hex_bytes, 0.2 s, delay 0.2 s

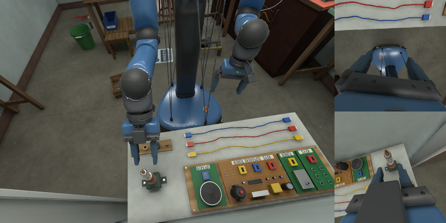R -94 451 113, 2 77 -64, -100 0 -3, 43. L 205 491 395, -10 99 -8, -99 -9 9, 94. Base. Camera 637, -6 85 52, 100 7 0

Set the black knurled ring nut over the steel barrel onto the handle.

5BA7DB8828448727B08A1800800800800800800000800800800
